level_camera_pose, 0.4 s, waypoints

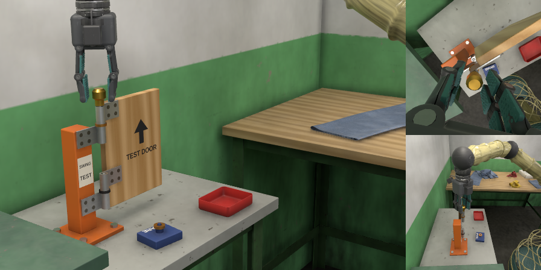R -206 259 1193, 0 100 0, 100 0 7, 40. Camera 555, 0 28 96, 100 1 0
R449565548500600500600500507040

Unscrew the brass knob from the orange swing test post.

R449565548500600500600500507000
